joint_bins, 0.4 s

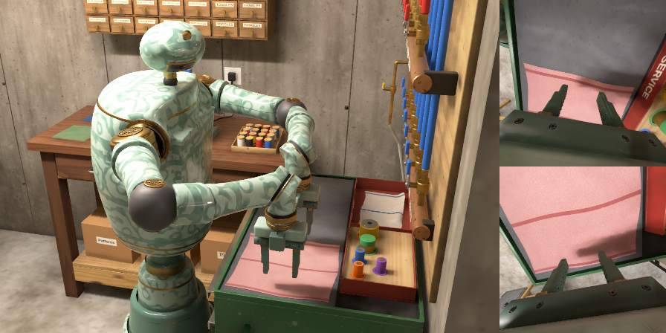R joints 106 64 -107 117 120 -97 -7, 417 -306 51, 1 0 -100, 100 -3 1, 56. L joints 92 -9 -89 75 -130 110 -44, 422 -119 53, 0 0 -100, 100 -4 0, 55. Torso joints 362. Base. Camera 587 -1311 771, -21 89 -41, 97 23 -1

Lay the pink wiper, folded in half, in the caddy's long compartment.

127 133 128 128 128 128 123 131 128 120 127 118 129 128 126 128 128 128 128 128
